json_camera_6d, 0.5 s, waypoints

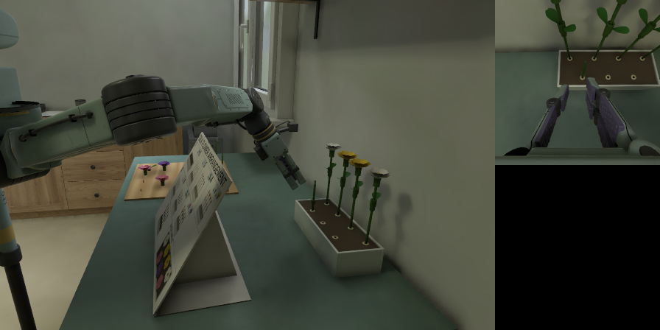R 129 36 891, 54 77 35, 17 30 -94, 30. Base. Camera 465, 2 -95 -31
{"arm": {"position": [0.129, 0.036, 0.891], "rotation": [0.823, -0.566, -0.031, 0.173, 0.302, -0.938], "gripper": 0.030}, "base": [0.000, 0.000, 0.000]}

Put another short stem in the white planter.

{"arm": {"position": [0.011, -0.032, 1.028], "rotation": [0.834, -0.507, -0.217, -0.062, 0.304, -0.951], "gripper": 0.030}, "base": [0.000, 0.000, 0.000]}
